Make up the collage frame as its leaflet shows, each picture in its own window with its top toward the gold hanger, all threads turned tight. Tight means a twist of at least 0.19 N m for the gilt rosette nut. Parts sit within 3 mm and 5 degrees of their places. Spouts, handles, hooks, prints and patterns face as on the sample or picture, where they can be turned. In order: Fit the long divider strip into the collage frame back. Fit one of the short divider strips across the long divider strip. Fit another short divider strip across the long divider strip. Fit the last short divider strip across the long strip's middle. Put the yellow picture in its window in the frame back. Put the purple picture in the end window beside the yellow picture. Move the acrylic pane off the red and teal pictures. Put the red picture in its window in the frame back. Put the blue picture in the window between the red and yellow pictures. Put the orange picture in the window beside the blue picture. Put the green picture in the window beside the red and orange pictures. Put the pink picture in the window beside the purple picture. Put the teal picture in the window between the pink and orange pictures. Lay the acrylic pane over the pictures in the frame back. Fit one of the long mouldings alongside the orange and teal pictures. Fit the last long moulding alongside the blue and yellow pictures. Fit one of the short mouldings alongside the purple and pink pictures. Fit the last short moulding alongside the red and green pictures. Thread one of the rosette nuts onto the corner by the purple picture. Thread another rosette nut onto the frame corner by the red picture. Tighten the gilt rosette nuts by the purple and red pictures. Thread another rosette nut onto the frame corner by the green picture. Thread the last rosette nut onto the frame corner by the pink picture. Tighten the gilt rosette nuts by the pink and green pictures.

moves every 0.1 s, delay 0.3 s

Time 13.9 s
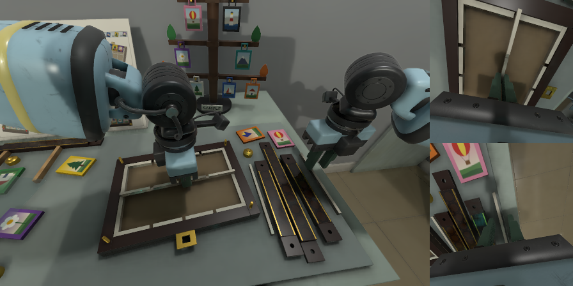C544 R563583316500600500599500515028e627541276 L484583304500600501525501403005e416508276

L499500501500500500500
L498500501
hold
hold
hold
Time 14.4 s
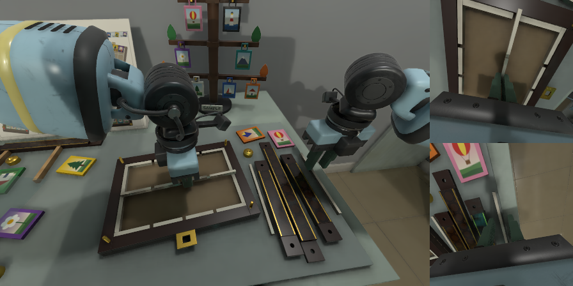C544 R563583316500600500599500515028e627541276 L484583304500600501525501403005e415508276

hold
L501500499500500499500
L503500498500500498500
L503500498501500497500
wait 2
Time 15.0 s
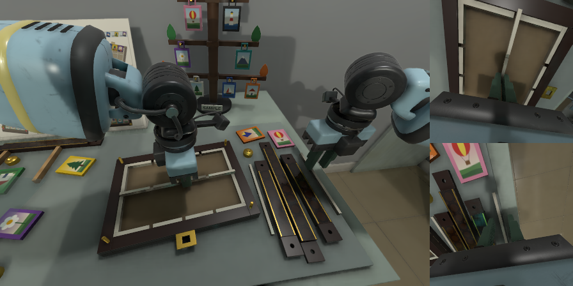C544 R563583316500600500599500515028e627541276 L485583304501600501525501403005e416508276

L499502500
hold
L499502500
hold
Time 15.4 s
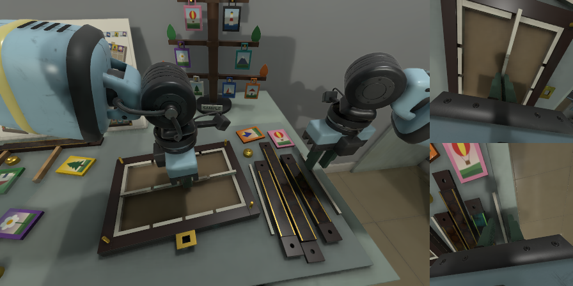C544 R563583316500600500599500515028e627541276 L485583304501600501525501403005e415508276

L501502500
L502503501500500498500
L502505501
L501506500
L501508500
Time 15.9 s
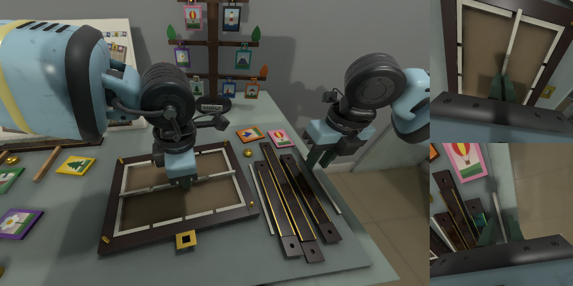C544 R563583316500600500599500515028e627541276 L484583304501600501525501403005e415508276

L502510500
L500500501500500500500
hold
hold
hold
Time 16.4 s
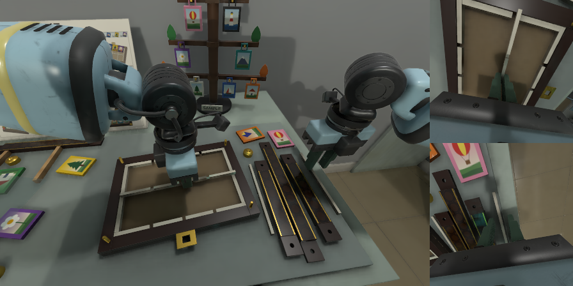C544 R563583316500600500599500515028e627541276 L485583304501600501525501403005e415509276

hold
hold
hold
hold
